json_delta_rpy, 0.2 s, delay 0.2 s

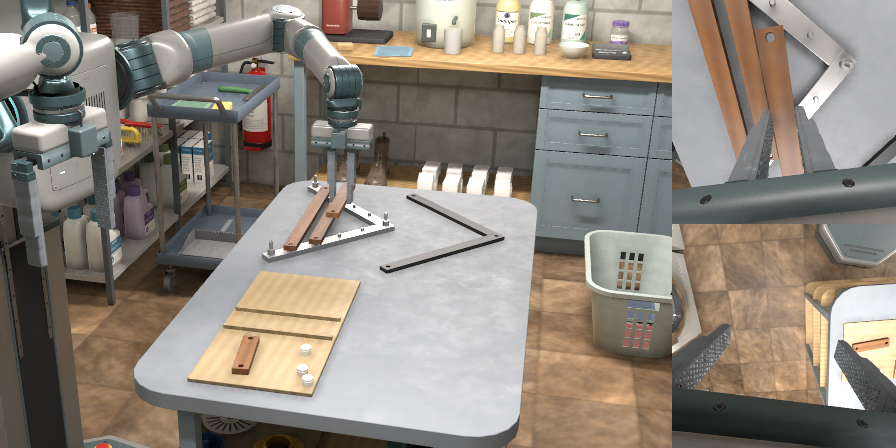R 476 -438 324, 0 0 -100, 0 100 0, 128. L 476 426 89, 1 -3 -100, 97 23 0, 27. Base. Camera 1275 -1319 815, -39 84 -38, 91 42 1

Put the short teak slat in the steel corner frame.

{"right": {"position": {"x": 0.3, "y": 0.1, "z": -0.1}}, "left": {"position": {"x": 0.1, "y": 2.3, "z": -15.6}, "grip": 0.00}}
